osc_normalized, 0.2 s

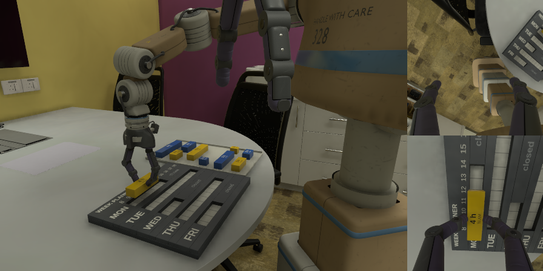R 477 -238 68, 0 0 -100, -79 61 0, 24, tips 0 -21 146, 0 20 146. L 359 198 369, 0 0 -100, 0 -100 0, 126, tips 0 75 146, 0 -74 147. Base. Camera 454 455 399, -20 -93 -30, -98 21 -1

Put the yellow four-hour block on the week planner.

[0.000, 0.005, -0.035, 0.000, 0.000, 0.000, 0.85, 0.000, 0.000, 0.000, 0.000, 0.000, 0.000, 0.000, 0.000, 0.000, 0.000, 0.000, 0.000, -1.00, 0.000, 0.000, 0.000, 0.000, 0.000, 0.000, 0.000, 0.000, 0.000]
